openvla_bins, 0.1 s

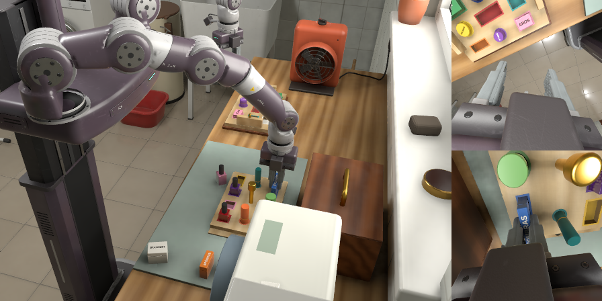R 142 91 1254, -2 80 60, -96 -18 21, 12. L 5 -292 1505, -2 80 59, -79 35 -50, 60. Base. Camera 1722, 1 -80 -60

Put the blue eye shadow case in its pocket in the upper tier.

128 129 129 128 128 128 0 128 128 128 128 128 128 162 128 128 128
